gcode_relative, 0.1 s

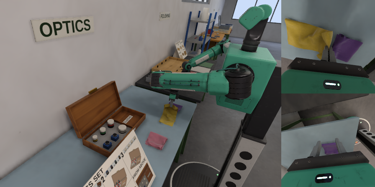R 432 -412 138, 1 14 -99, -100 0 -1, 50. L 439 -162 72, 0 0 -100, 18 -98 0, 3. Base. Camera 155 1039 829, 38 -79 -48, -88 -46 6

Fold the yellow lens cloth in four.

T2 G91 G1 X-2.1 Y12.7 Z10.0 A0.1 B0.1 C-1.0 S0.5
